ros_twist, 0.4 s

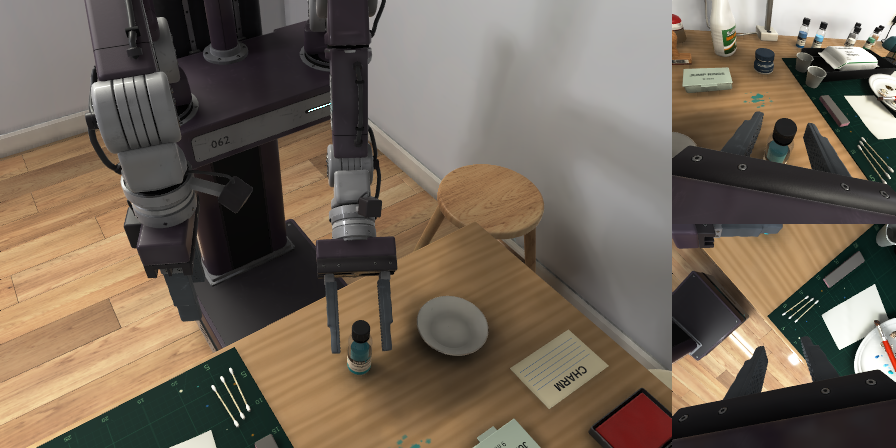R 481 -291 187, 0 0 -100, 89 -45 0, 48. L 598 -114 78, 76 -42 -50, -49 -87 0, 58. Camera 934 -369 727, -60 38 -71, 54 84 0

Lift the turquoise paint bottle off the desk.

right_twist: {linear: {x: 0.000, y: 0.000, z: 0.000}, angular: {x: 0.00, y: 0.00, z: 0.00}}
right_gripper: {position: 0.048}
left_twist: {linear: {x: 0.000, y: 0.001, z: -0.058}, angular: {x: 0.00, y: 0.00, z: 0.00}}
left_gripper: {position: 0.058}
